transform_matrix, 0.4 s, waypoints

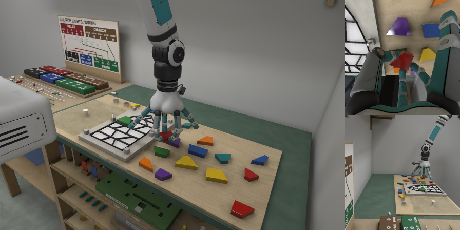R 495 -90 86, -1 -1 -100, -76 -66 1, 37, tips 0 -27 146, 105 -34 136, 16 22 146, -16 21 146, -109 -35 133. Base. Camera 20 -423 438, 75 49 -44, 57 -82 5
matrix: 0.656 -0.755 -0.008 0.495 -0.755 -0.655 -0.010 -0.090 0.002 0.013 -1.000 0.086; gripper: 0.037; thumb: 0.000 -0.027 0.146; index: 0.105 -0.034 0.136; middle: 0.016 0.022 0.146; ring: -0.016 0.021 0.146; little: -0.109 -0.035 0.133
base: 0.000 0.000 0.000

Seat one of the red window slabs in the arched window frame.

matrix: 0.857 -0.515 -0.008 0.533 -0.515 -0.857 -0.008 0.018 -0.002 0.011 -1.000 0.080; gripper: 0.034; thumb: 0.000 -0.025 0.146; middle: 0.015 0.020 0.147; ring: -0.014 0.021 0.146
